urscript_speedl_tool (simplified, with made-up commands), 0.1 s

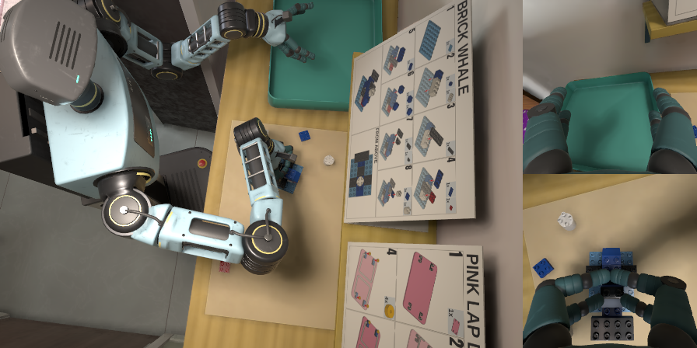R 60 1062 266, 42 89 -18, -38 0 -92, 0, tips 19 -7 108, 19 7 108, -19 21 110, -19 -15 110. L 114 871 596, 87 47 17, 4 28 -96, 112, tips 19 66 131, 19 -66 131, -19 -66 131, -19 66 131. Base. Camera 1147, -1 97 23, 100 1 0

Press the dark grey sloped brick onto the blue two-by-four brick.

right: speedl(in_tool([-0.010, 0.000, 0.017, 0.00, 0.00, 0.00]), a=5)
right: rq_move(255)
right: set_thumb([0.000, 0.000, 0.000])
right: set_index([0.000, 0.000, 0.000])
right: set_middle([0.000, 0.000, 0.000])
right: set_ring([0.000, 0.000, 0.000])
left: speedl(in_tool([0.000, 0.000, 0.000, 0.00, 0.00, 0.00]), a=5)
left: rq_move(0)
left: set_thumb([0.000, 0.000, 0.000])
left: set_index([0.000, 0.000, 0.000])
left: set_middle([0.000, 0.000, 0.000])
left: set_ring([0.000, 0.000, 0.000])
set_base([0.000, 0.000, 0.00])
